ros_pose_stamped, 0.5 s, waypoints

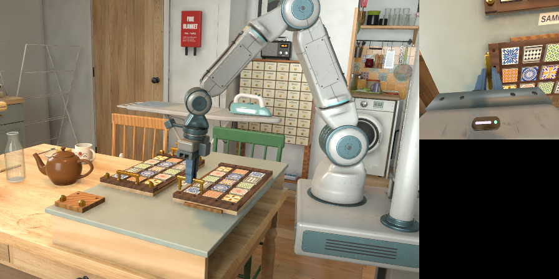R 472 102 195, 6 -1 -100, -20 -98 0, 11. Base. Camera 201 1093 556, 21 -95 -23, -97 -23 4
pose: {position: {x: 0.4718, y: 0.1020, z: 0.1952}, orientation: {x: 0.995, y: -0.099, z: 0.032, w: 0.004}}
gripper: {position: 0.0112}
base: {forward: 0.0000, left: 0.0000, turn_left: 0.000}

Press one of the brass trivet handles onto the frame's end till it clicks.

pose: {position: {x: 0.4270, y: 0.0942, z: 0.1877}, orientation: {x: 0.995, y: -0.099, z: 0.030, w: 0.005}}
gripper: {position: 0.0001}
